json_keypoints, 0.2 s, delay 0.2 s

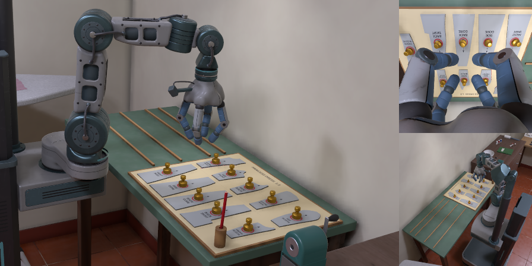R 340 -299 194, 0 1 -100, 71 70 1, 40, tips 0 -29 158, 29 0 158, 0 30 157, -29 0 157. Base. Camera -473 -1566 770, 50 79 -35, 86 -51 7
{"arm": {"points": [340.3, -299.6, 313.7, 318.7, -319.5, 193.6, 361.5, -277.5, 193.9], "thumb": [0.0, -29.4, 157.7], "index": [29.3, 0.0, 157.8], "middle": [0.0, 29.6, 157.4], "ring": [-29.2, 0.0, 157.5]}, "base": [0.0, 0.0, 0.000]}

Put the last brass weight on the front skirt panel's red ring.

{"arm": {"points": [340.1, -316.9, 313.1, 318.7, -337.8, 193.0, 361.6, -295.8, 193.1], "thumb": [0.0, -29.1, 157.7], "index": [29.4, 0.0, 157.7], "middle": [0.0, 30.1, 157.2], "ring": [-29.3, 0.0, 157.5]}}
